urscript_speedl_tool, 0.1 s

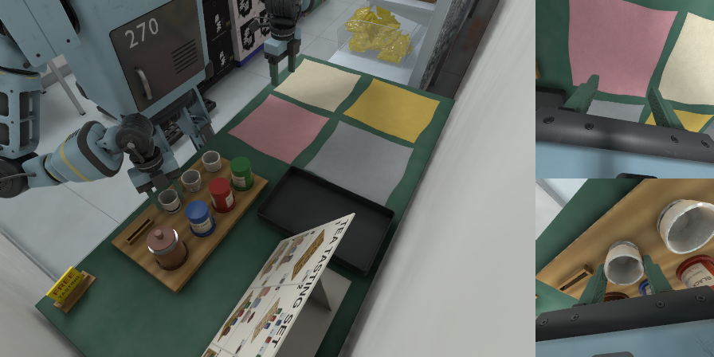R -289 675 472, 12 98 -17, 84 -1 54, 52. L 23 543 821, 1 100 0, 60 -1 80, 74. Base. Camera 729, -3 78 62, 100 4 0

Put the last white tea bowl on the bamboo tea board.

speedl(in_tool([0.003, 0.003, -0.004, 0.00, 0.00, 0.00]), a=5) # right
rq_move(143) # right
speedl(in_tool([0.000, 0.000, 0.000, 0.00, 0.00, 0.00]), a=5) # left
rq_move(83) # left
set_base([0.000, 0.000, 0.00])
